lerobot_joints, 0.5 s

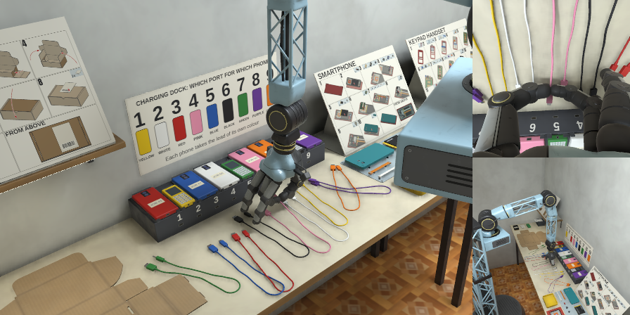R joints 20 69 1 110 -15 -6 -72, 601 -176 40, 13 0 -99, 39 92 5, 0, tips 0 -12 158, 30 99 175, 0 7 160, -30 97 175. Torso joints 793. Base. Camera 17 808 822, 52 -71 -48, -83 -55 -8
{"j1.pos": 20.3, "j2.pos": 68.6, "j3.pos": 1.2, "j4.pos": 109.9, "j5.pos": -14.7, "j6.pos": -5.5, "j7.pos": -71.9, "grip.pos": 0, "thumb_x.pos": 0.0, "thumb_y.pos": -11.8, "thumb_z.pos": 157.7, "index_x.pos": 30.3, "index_y.pos": 98.5, "index_z.pos": 175.1, "middle_x.pos": 0.0, "middle_y.pos": 7.4, "middle_z.pos": 159.9, "ring_x.pos": -30.3, "ring_y.pos": 97.3, "ring_z.pos": 175.5, "t1.pos": 792.6, "forward.pos": 0.0, "left.pos": 0.0, "turn_left.pos": 0.0}

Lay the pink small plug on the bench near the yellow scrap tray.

{"j1.pos": 25.7, "j2.pos": 65.0, "j3.pos": 1.6, "j4.pos": 116.0, "j5.pos": -6.0, "j6.pos": -8.3, "j7.pos": -71.5, "grip.pos": 0, "thumb_x.pos": 0.0, "thumb_y.pos": 0.2, "thumb_z.pos": 149.5, "index_x.pos": 30.3, "index_y.pos": 98.6, "index_z.pos": 175.1, "middle_x.pos": 0.0, "middle_y.pos": -13.1, "middle_z.pos": 145.9, "ring_x.pos": -30.3, "ring_y.pos": 96.6, "ring_z.pos": 175.8, "t1.pos": 793.0, "forward.pos": 0.2, "left.pos": 0.0, "turn_left.pos": 0.0}
